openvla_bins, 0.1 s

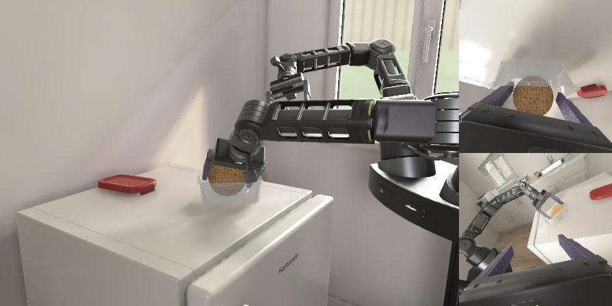R 184 -146 1214, -10 66 -74, -91 24 35, 110. L -4 64 985, -21 48 85, -97 -18 -14, 104. Camera 1192, 0 -97 -23

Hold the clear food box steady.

128 128 128 128 128 128 255 130 121 120 128 128 128 241
